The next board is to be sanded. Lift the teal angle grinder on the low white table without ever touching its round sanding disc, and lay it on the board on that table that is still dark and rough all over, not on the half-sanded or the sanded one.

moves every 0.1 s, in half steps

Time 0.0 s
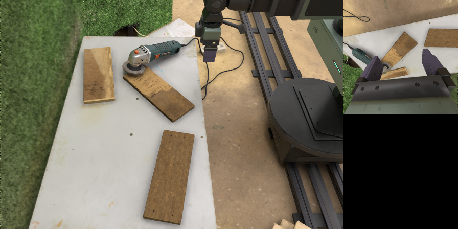C550 R532657454500600500502500400094e557609455

hold
R500504500
R500514500e500514500
R500528500e500528500
R500542500e500538500
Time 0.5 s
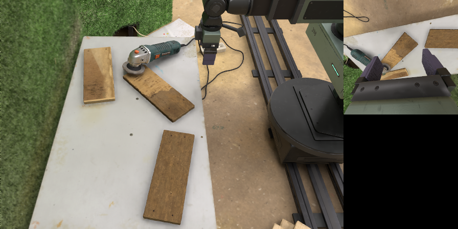C550 R532662454500600500502500400094e557612455

R500554500e500544500
R500558500e500544500
R500556500e500544500
R500558500e500544500
R500558500e500544500
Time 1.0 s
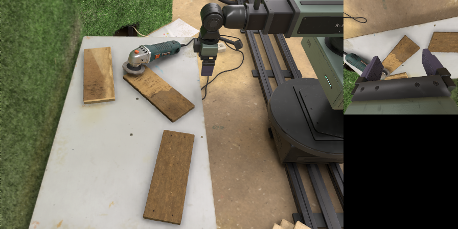C550 R532674454500600500502500400094e557624455

R500556500e500544500
R500558500e500544500
R500556500e500544500
R500554500e500542500
R500546500e500544500
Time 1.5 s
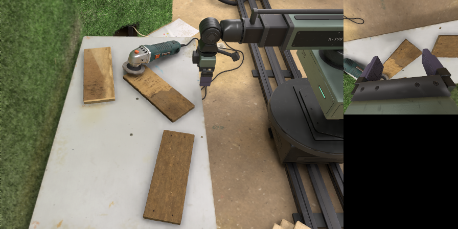C550 R532687454500600500502500400094e557637455

R500532500e500532500
hold
hold
hold
hold
R498500501
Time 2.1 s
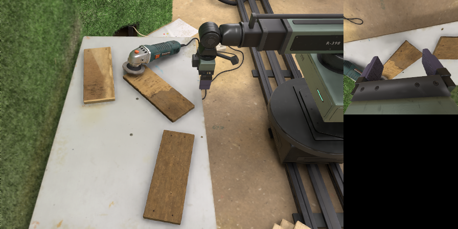C550 R532690454500600500502500400094e557641455

R489500517501496502500
R479500533499492503500
R468500550499486506500
R460500563500482507500
R453500574500482507500
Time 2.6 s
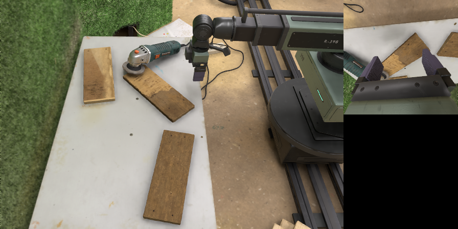C550 R524690466496600499514500401094e552641463

R449500579500480507500
R449500579498478508500
R448500577498478508500
R450500576498478508500
R450498576498480508500
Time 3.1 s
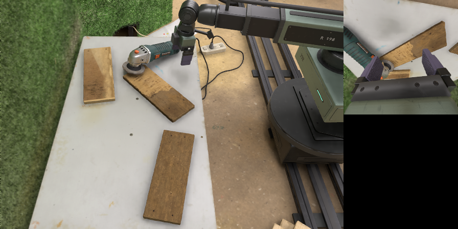C550 R510689488489599495534499406094e541641483

R451498575498480508500
R452498573498478508500
R452498573498478508500
R452498573498480508500
R454496571496480508500
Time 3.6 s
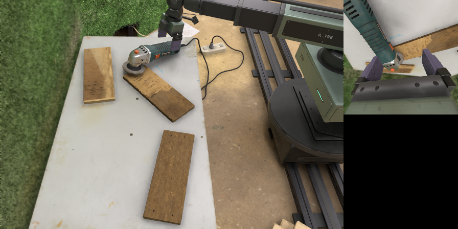C550 R497689508483598490552500415094e530641503

R457496569496480508500
R462498561497482507500
R468498550498486504500
R475498535498490504500
R485498524499492503500
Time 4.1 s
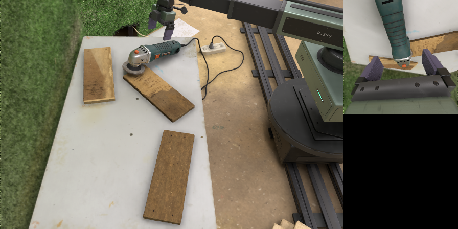C550 R488688522481597484564500424094e520641520

R493500512
R499500503500500500500
hold
hold
hold
R499508498e500508500
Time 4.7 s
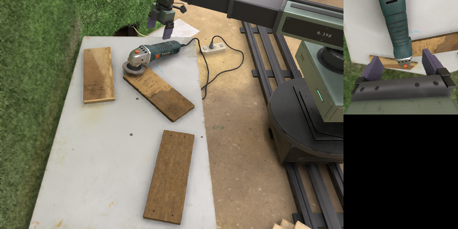C550 R488688523480597484564500424094e520641520

R500520500e500520500
R500534500e498534501
R500548500e497540499
R500558500e496544498
R500556500e497544499
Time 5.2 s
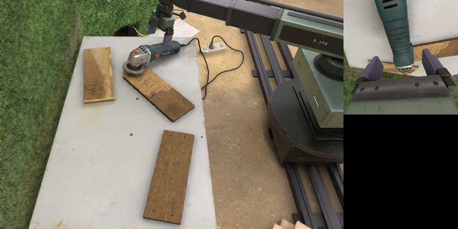C550 R488697523481597484564500424094e520650520

R500556500e497544499
R500556500e498544501
R500556500e498544501
R500556500e498544501
R500556500e500544500
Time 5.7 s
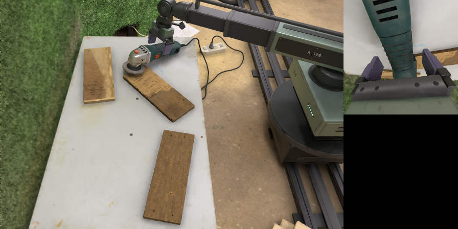C550 R488710523481597484564500424094e519663520

R500552500e500544500
R500544500e501544502
R500530500e501530502
hold
hold
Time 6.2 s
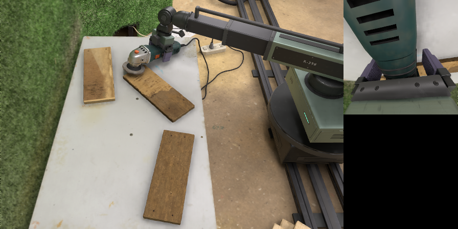C550 R488719523480597484564500424094e520672520

R501498502
R502498503500498500460
R502500503500498500460
R501500502500500500460
hold
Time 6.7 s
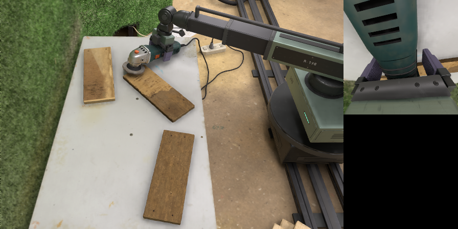C550 R488719523481597483565500424094e520672521

hold
R500500500500500500460
R500500500500500500460
R500500500500500500490
R500500500500500500490
R500500500500500500490
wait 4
R500496500
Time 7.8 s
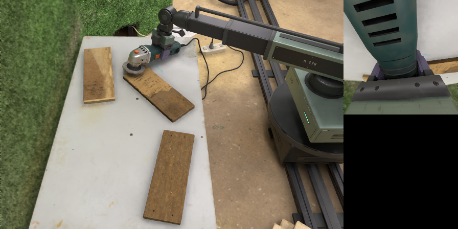C550 R488719523480597484565500424060e520672521

R500484500e500484500
R500466500e501468502
R500448500e503458505
R501432502e511454509
R500430500496500505500e511456509
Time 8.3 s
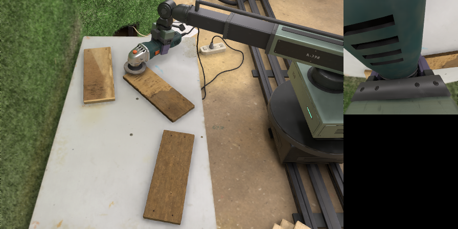C550 R488710523481597484565500424060e520663521

R502432499e508456504
R500434500500500500500e504456502
R501436502e502456503
R501446502e500456500
R502464499e497474495
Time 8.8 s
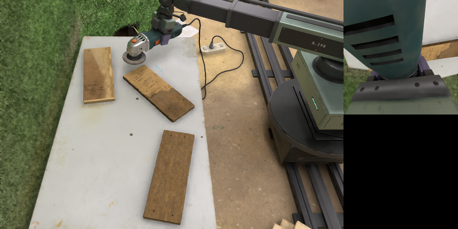C550 R488698524480597483565500424060e520650521

Re498492497
hold
hold
hold
R501496502498500504500
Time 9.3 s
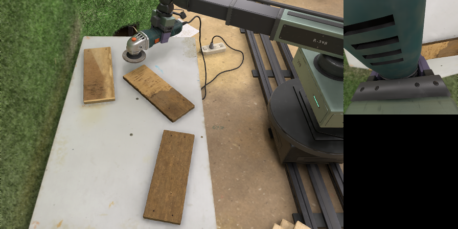C550 R488696523481597484565500424060e520649521

hold
hold
hold
hold
R501496497
R503496479497498502500
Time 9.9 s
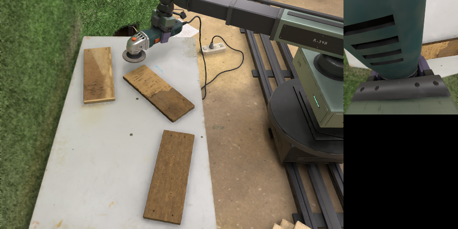C550 R488696523481597483565500424060e520649520

R504496459498494501500
R509498437499492503500e507508445
R510498421498490504500e513508436
R511496409497488502500e510508424
R513496403498486501500e508506418
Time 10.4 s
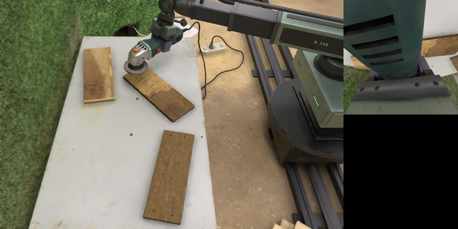C550 R490696505483597483571500430060e522649505

R513496400498486501500e509506415
R513496400497486502500e510506417
R511496401497486502500e508508418
R511498401497488502500e510508421
R511498401498488501500e508508418
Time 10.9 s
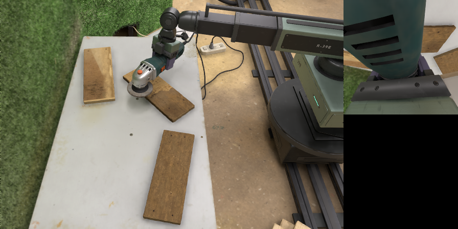C550 R493696477486597482579500439060e525649482

R511496401498486501500e508506418
R513496400497486502500e509506422
R513496400497486502500e507508421
R511496401497486502500e505508420
R511496401497486502500e502506420
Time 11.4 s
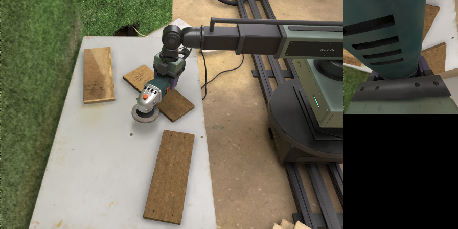C550 R496696450489598482587501450060e527649459

R511498401497486502500e505508425
R510498402497486502500e502508420
R510496402497488502500e500506421
R511496404497488499500e499506419
R510496402497486499500
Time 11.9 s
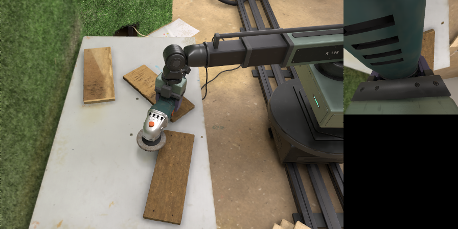C550 R499697423492598482592501461060e528649436

R510496402497486502500e499508419
R511496401497486502500e502508420
R511498401496486501500e499508419
R510498402496486501500e496508418
R510498407497486502500e498508420
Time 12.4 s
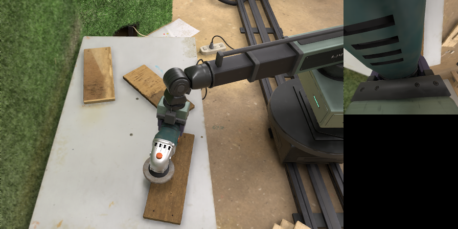C550 R502697393495598483597501475060e528649408

R508496418497488502500e496506428
R507496431497490499500e494506440
R505496449497494499500
R504496466496496501500
R502496484e497508488
